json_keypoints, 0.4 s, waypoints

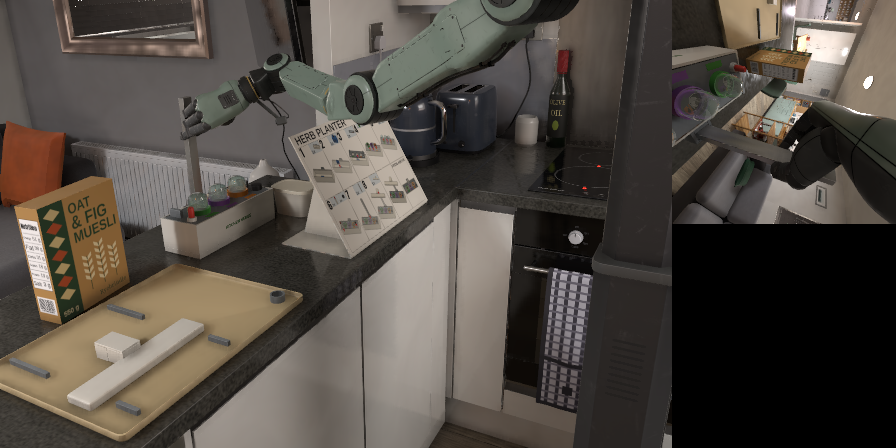R 906 -155 253, 87 -1 -50, 0 100 -1, 10, tips 21 36 148, 21 77 150, 8 54 76, -14 52 67. Base. Camera -173 976 603, 48 -80 -37, -86 -50 -4
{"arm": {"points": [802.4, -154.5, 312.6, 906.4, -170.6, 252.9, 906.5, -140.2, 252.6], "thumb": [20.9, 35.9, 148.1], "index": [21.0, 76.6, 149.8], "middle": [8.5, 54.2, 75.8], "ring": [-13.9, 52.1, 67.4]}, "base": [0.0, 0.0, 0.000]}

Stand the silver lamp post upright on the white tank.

{"arm": {"points": [802.7, -154.5, 285.8, 906.6, -165.4, 226.0, 906.7, -145.4, 225.8], "thumb": [23.2, 59.9, 140.1], "index": [24.8, 52.7, 141.6], "middle": [8.5, 53.4, 76.4], "ring": [-13.8, 52.2, 67.4]}, "base": [0.1, 0.0, 0.000]}
